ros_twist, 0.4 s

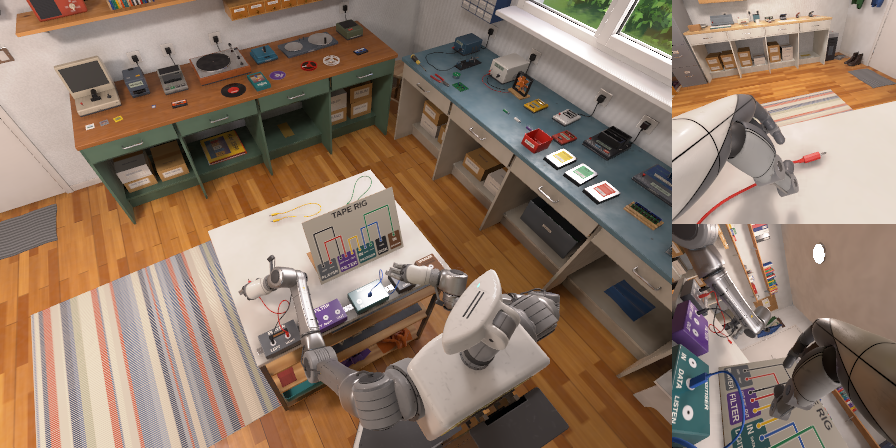R 482 -83 183, 73 33 -60, 18 76 63, 15, tips 16 29 123, 18 72 123, 7 47 80, -11 44 71. L 751 408 44, 50 3 -87, 5 -100 0, 15, tips 16 -29 122, 17 -73 124, 7 -47 80, -11 -43 71. Base. Camera -57 403 1408, 55 -26 -79, -45 -89 -2

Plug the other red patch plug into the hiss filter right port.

right_twist: {linear: {x: 0.001, y: 0.000, z: -0.001}, angular: {x: 0.00, y: 0.00, z: 0.00}}
right_gripper: {position: 0.015}
right_thumb: {thumb_x: 0.000, thumb_y: 0.000, thumb_z: 0.000}
right_index: {index_x: 0.000, index_y: 0.000, index_z: 0.000}
right_middle: {middle_x: 0.000, middle_y: 0.000, middle_z: 0.000}
right_ring: {ring_x: 0.000, ring_y: 0.000, ring_z: 0.000}
left_twist: {linear: {x: 0.084, y: 0.010, z: -0.065}, angular: {x: 0.00, y: 0.00, z: 0.00}}
left_gripper: {position: 0.015}
left_thumb: {thumb_x: 0.000, thumb_y: 0.000, thumb_z: 0.000}
left_index: {index_x: 0.000, index_y: 0.000, index_z: 0.000}
left_middle: {middle_x: 0.000, middle_y: 0.000, middle_z: 0.000}
left_ring: {ring_x: 0.000, ring_y: 0.000, ring_z: 0.000}
cmd_vel: {linear: {x: 0.000, y: 0.000}, angular: {z: 0.000}}
